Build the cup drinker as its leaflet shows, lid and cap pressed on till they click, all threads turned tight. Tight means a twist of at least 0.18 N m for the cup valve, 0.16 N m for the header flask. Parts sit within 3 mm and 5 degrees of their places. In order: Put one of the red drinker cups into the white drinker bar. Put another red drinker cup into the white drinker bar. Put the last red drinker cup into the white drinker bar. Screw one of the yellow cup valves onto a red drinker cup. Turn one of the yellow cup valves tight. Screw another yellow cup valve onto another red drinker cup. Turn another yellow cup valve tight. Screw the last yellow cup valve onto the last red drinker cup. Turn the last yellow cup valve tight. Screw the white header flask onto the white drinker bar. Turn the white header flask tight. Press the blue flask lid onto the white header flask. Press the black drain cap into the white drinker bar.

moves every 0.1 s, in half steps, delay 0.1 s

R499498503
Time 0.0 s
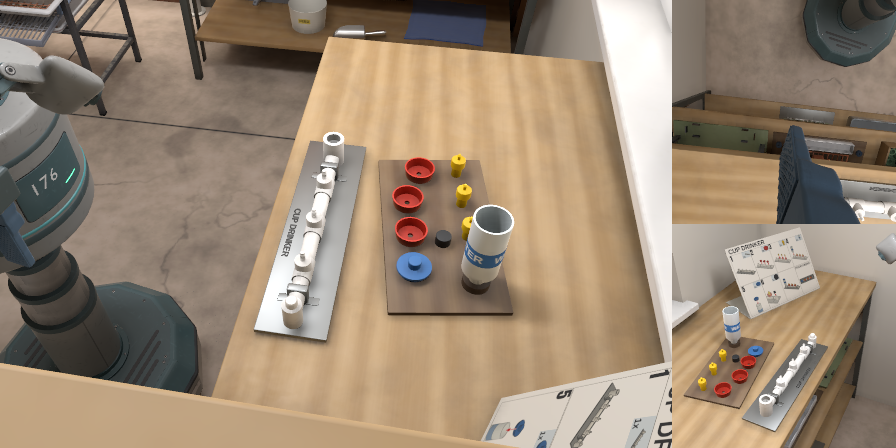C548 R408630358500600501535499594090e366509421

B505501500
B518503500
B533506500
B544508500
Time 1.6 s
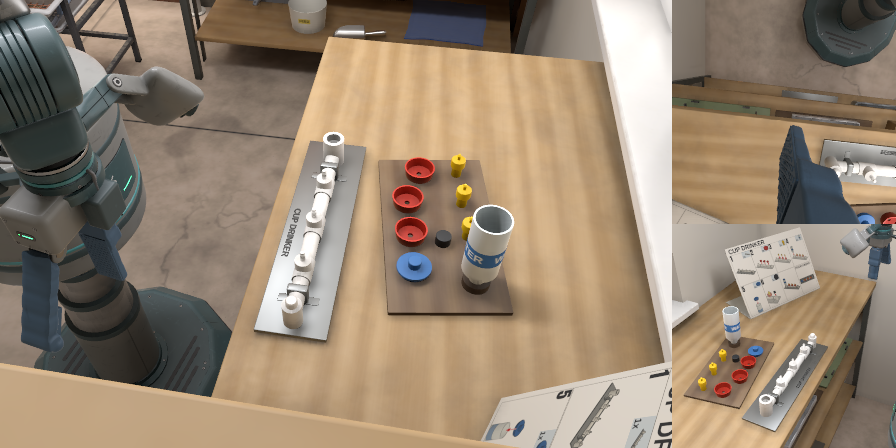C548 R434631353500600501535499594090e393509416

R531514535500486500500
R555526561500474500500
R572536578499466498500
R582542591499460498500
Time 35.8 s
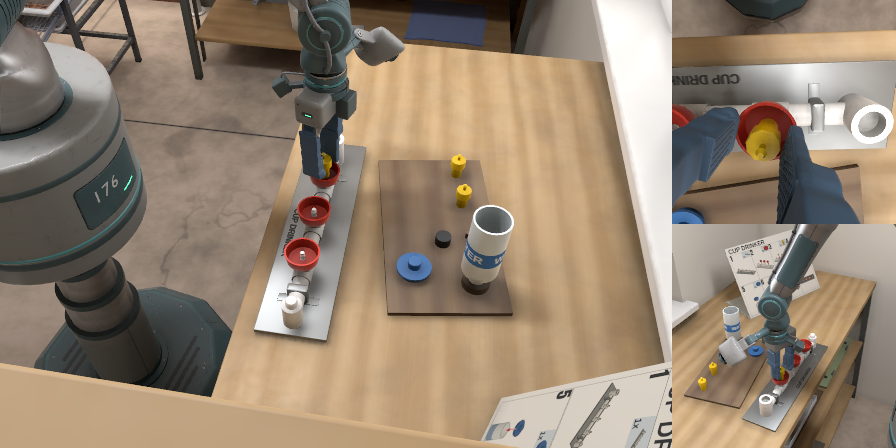C548 R493675446501600499539501592037e441530448

R480498498501384502500
R483498494500386500500
R485498490498386501500
R487496489498384501500
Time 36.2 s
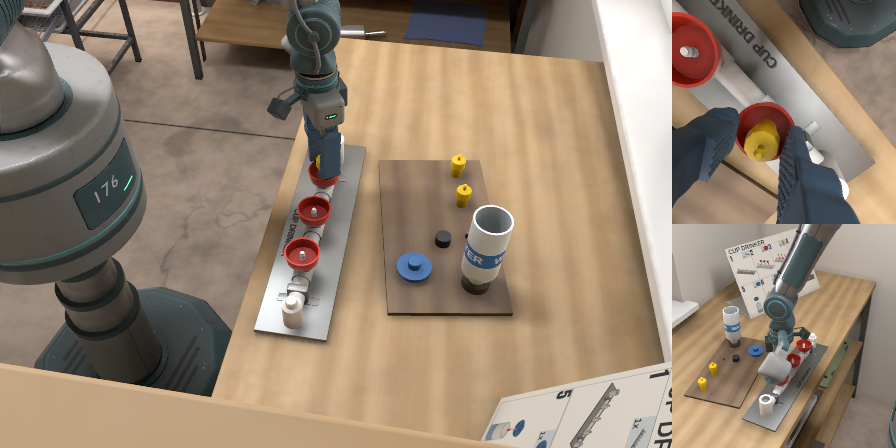C548 R489675446501600500446501584037e440528448

R488498486499384503500
R490498483499386503500
R493498483498386501500
R497498483498384501500
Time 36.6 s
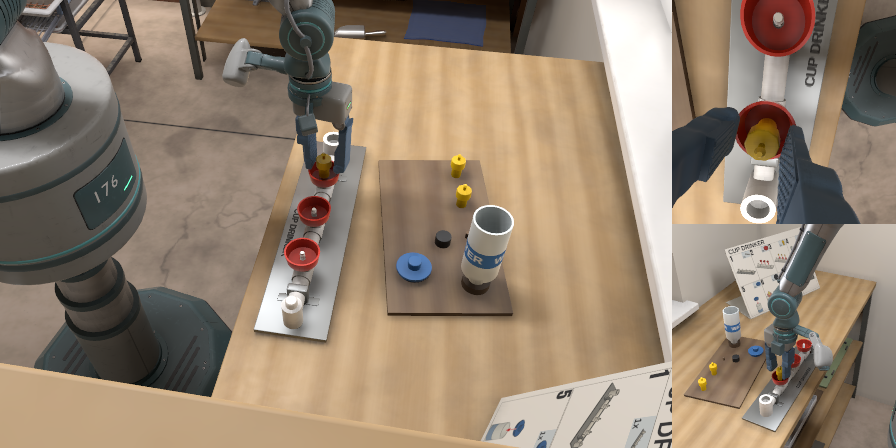C548 R487675444500600500403500524037e439528446

R501498486498384501500
R505498485498386501500
R509498488498388501500
R510498494500400500500
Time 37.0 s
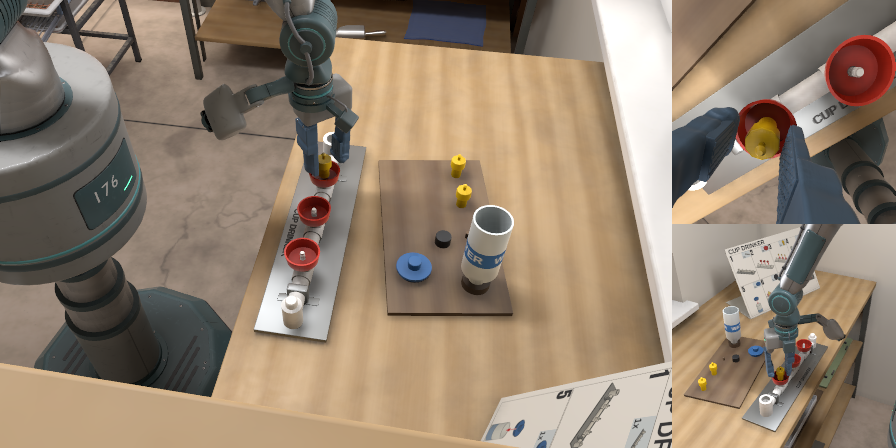C548 R488675440500600500425500434037e440529444

R508496498499418498500
R503496498499454498500
R500496500499484498500
hold
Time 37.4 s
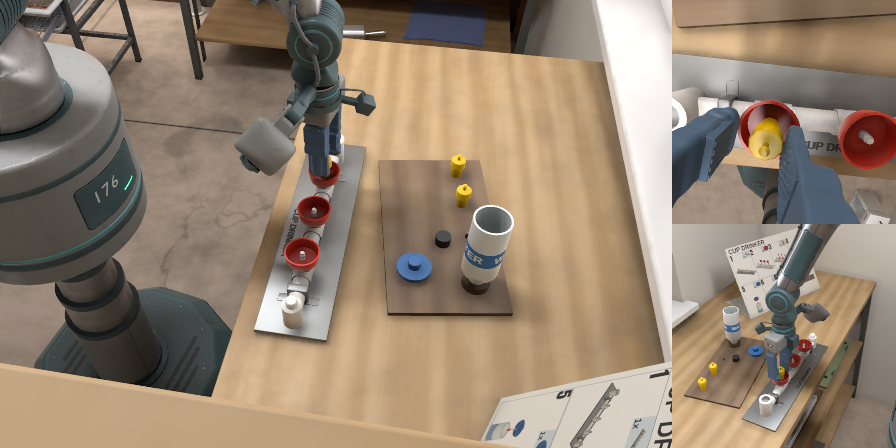C548 R490675440500600500465500406037e440529444

hold
R497498499500502500463
hold
hold
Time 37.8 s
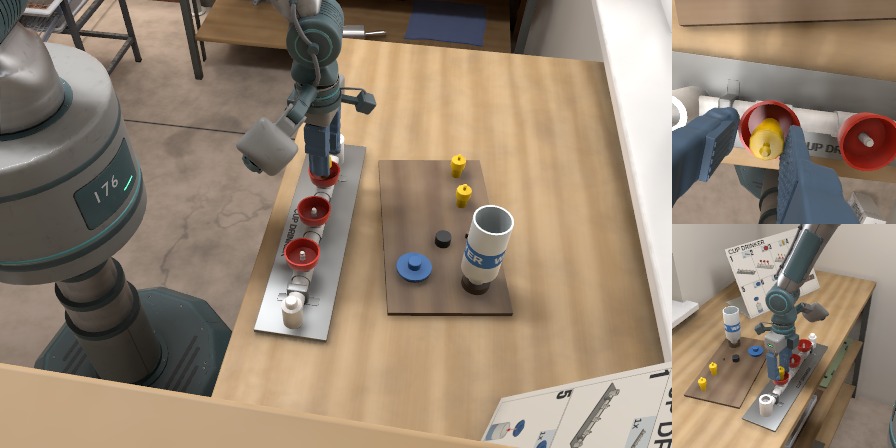C548 R490675440500600500466500406037e440529444

hold
hold
hold
R496498498502506499500
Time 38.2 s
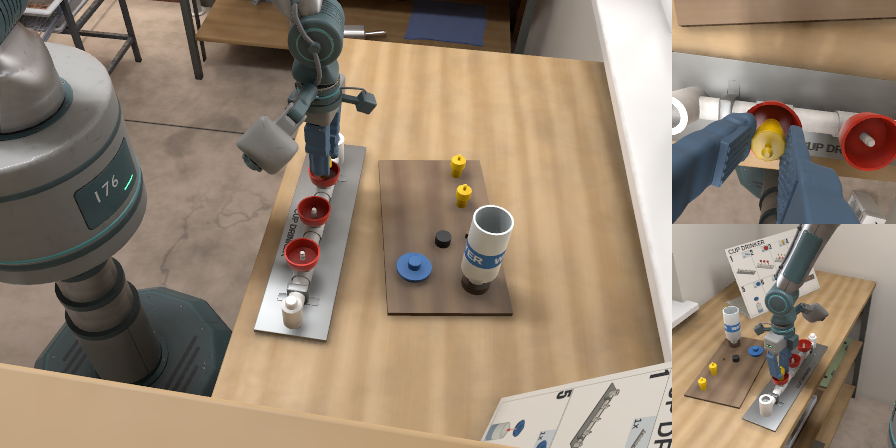C548 R490675440500600499465499406024e440529444

R493498500502536499500
R491498500502570499500
R489498504502596499500
R490498506502610499500
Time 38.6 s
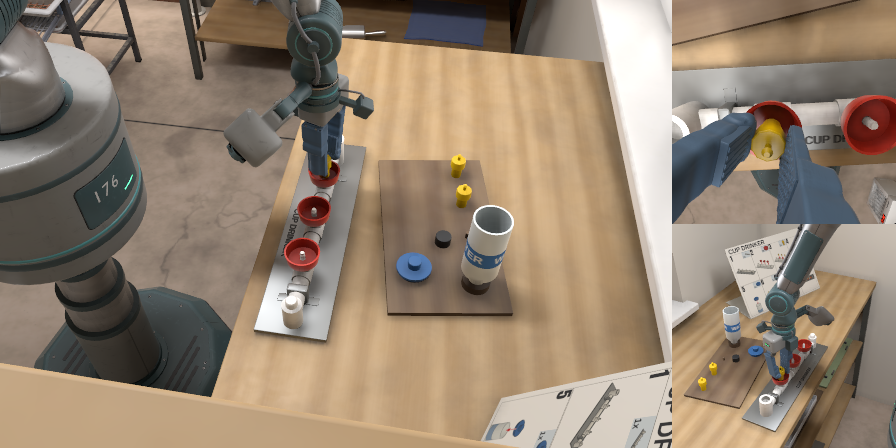C548 R489675440500600499442499418024e440529444

R492498509503616498500
R493498508503616498500
R496498509502616496500
R499498510502616496500
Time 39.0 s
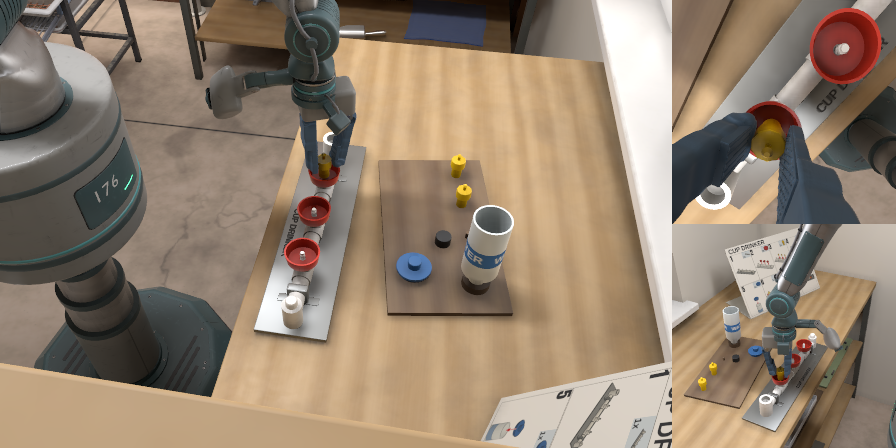C548 R488675443499600499401499488024e440528446

R500498509502618496500
R502498508501618495500
R504498507501616495500
R505498504501616495500
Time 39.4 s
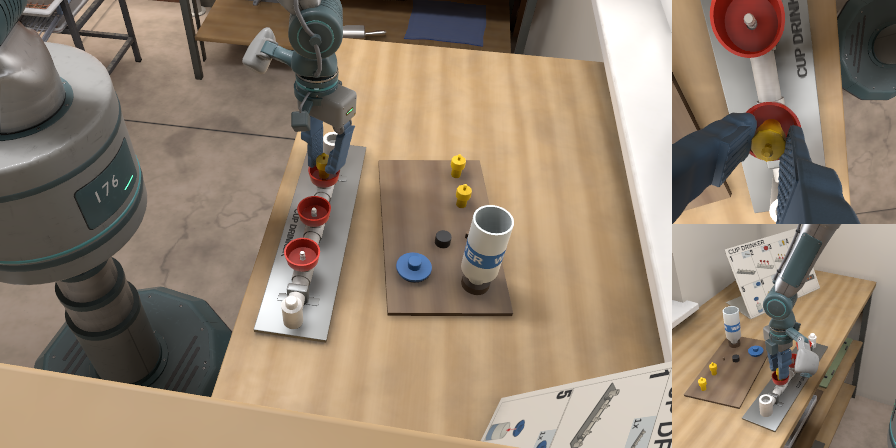C548 R489675445499600500434500575024e441529447

R506498503500618496500
R507498500498618497500
R508498498499616498500
R507498496499616498500
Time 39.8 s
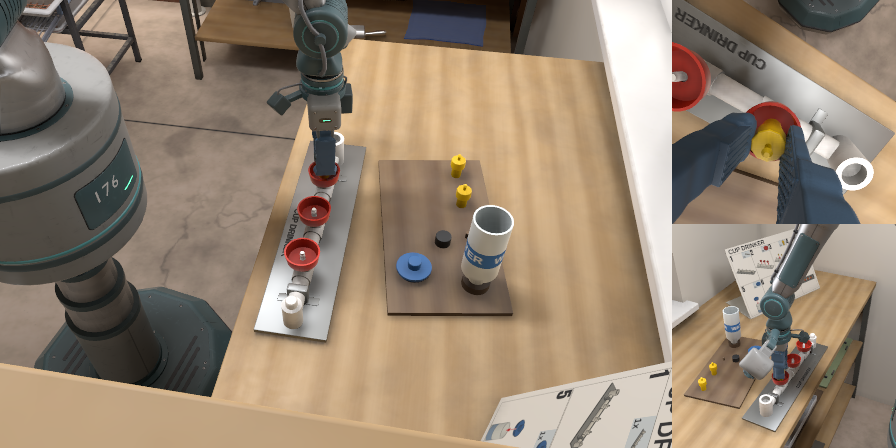C548 R491675446500600500504500600024e441530448

R505498493499618498500
R504498491499618498500
R503498489499616498500
R500498488499616498500
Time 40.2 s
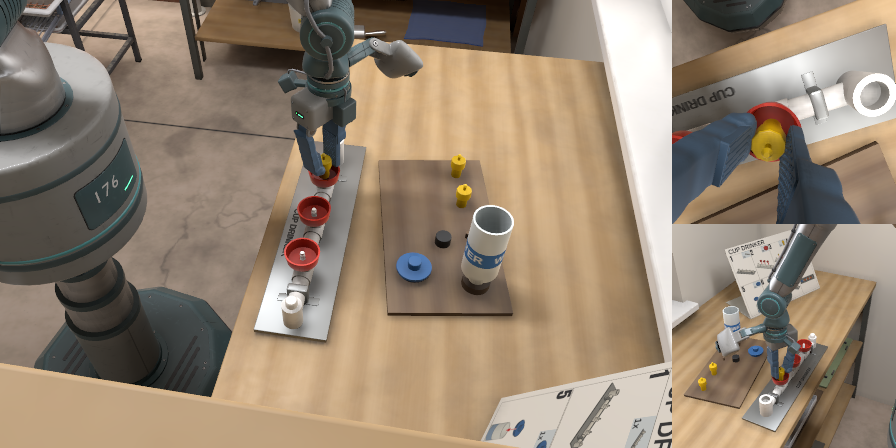C548 R494675444500600500585500553024e442531446

R498498488499618498500
R496498489499616498500
R494498490500602500500
R493498492500582500500
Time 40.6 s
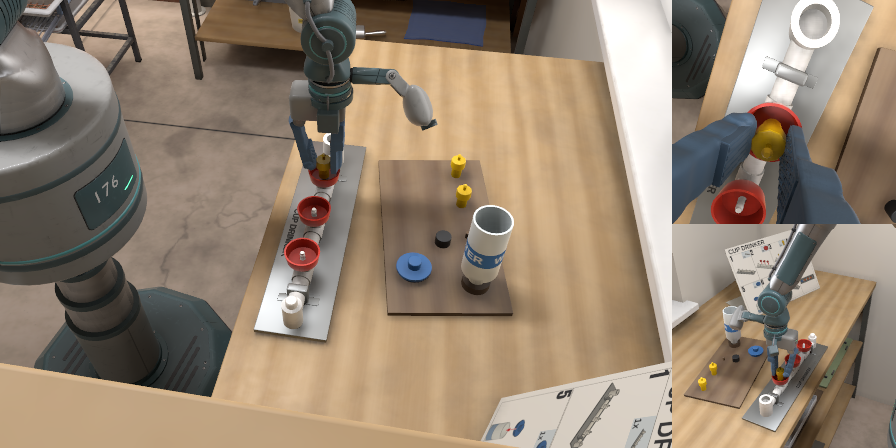C548 R494675442500600500598500480024e442531445

R495498496498548501500
hold
hold
R497496499500500500500
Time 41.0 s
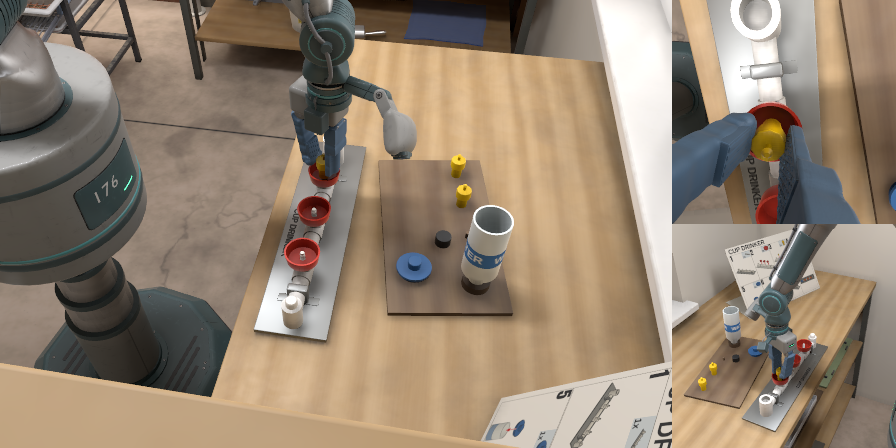C548 R493675441500600500583500445024e442531445

hold
hold
R497496499500500500513
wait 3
R498498501500494500500
